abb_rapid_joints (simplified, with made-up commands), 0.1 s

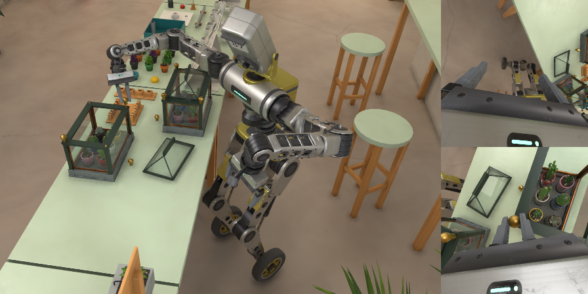R joints 84 89 -83 86 -56 84 -79, 392 -439 225, 15 55 -82, 96 -26 0, 23. L joints -35 117 51 83 -54 100 -162, 419 374 382, 0 -26 -97, 0 -97 26, 110. Torso joints 398. Base. Camera 1031 1019 1315, -48 -58 -66, -79 61 4
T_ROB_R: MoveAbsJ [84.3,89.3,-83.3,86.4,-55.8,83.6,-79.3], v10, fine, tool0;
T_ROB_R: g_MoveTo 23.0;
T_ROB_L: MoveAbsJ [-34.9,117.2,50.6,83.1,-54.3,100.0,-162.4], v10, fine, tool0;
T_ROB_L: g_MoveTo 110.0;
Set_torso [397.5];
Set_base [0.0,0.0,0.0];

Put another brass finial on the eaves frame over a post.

T_ROB_R: MoveAbsJ [84.0,89.4,-83.5,86.4,-55.7,83.1,-79.6], v20, fine, tool0;
T_ROB_R: g_MoveTo 0.0;
Set_base [-0.2,-0.1,0.0];
